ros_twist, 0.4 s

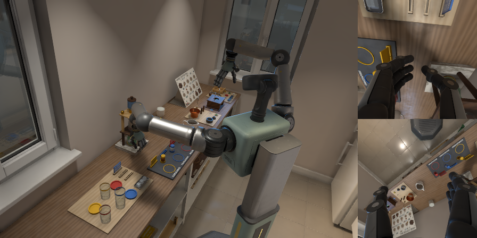R 524 -193 562, 0 0 -100, 0 100 0, 126, tips 0 -75 145, 23 74 147, 0 74 147, -23 74 147. L 619 384 132, 1 -8 -100, 83 56 -3, 16, tips 0 18 145, 23 -16 147, 0 -16 146, -23 -16 146. Base. Camera -645 906 1198, 72 -47 -52, -50 -86 9

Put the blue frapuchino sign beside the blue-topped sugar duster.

right_twist: {linear: {x: 0.000, y: 0.001, z: 0.000}, angular: {x: 0.00, y: 0.00, z: 0.00}}
right_gripper: {position: 0.126}
right_thumb: {thumb_x: 0.000, thumb_y: 0.000, thumb_z: 0.000}
right_index: {index_x: 0.000, index_y: 0.000, index_z: 0.000}
right_middle: {middle_x: 0.000, middle_y: 0.000, middle_z: 0.000}
right_ring: {ring_x: 0.000, ring_y: 0.000, ring_z: 0.000}
left_twist: {linear: {x: -0.060, y: 0.247, z: -0.036}, angular: {x: 0.13, y: 0.02, z: 0.00}}
left_gripper: {position: 0.016}
left_thumb: {thumb_x: 0.000, thumb_y: 0.000, thumb_z: 0.000}
left_index: {index_x: 0.000, index_y: 0.000, index_z: 0.000}
left_middle: {middle_x: 0.000, middle_y: 0.000, middle_z: 0.000}
left_ring: {ring_x: 0.000, ring_y: 0.000, ring_z: 0.000}
cmd_vel: {linear: {x: 0.000, y: 0.000}, angular: {z: 0.000}}
